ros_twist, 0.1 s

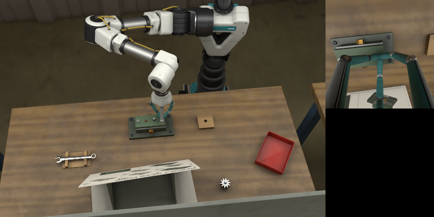R 471 -264 79, 0 0 -100, 47 88 0, 1, tips 0 -6 198, 6 2 198, -7 4 198. Base. Camera 1268 -207 1423, -53 -4 -85, -4 100 -2

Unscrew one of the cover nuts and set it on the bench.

twist: {linear: {x: 0.000, y: 0.000, z: 0.000}, angular: {x: -0.01, y: -0.01, z: 2.13}}
gripper: {position: 0.000}
thumb: {thumb_x: 0.000, thumb_y: 0.000, thumb_z: 0.000}
index: {index_x: 0.000, index_y: 0.000, index_z: 0.000}
middle: {middle_x: 0.000, middle_y: 0.000, middle_z: 0.000}
cmd_vel: {linear: {x: 0.000, y: 0.000}, angular: {z: 0.00}}
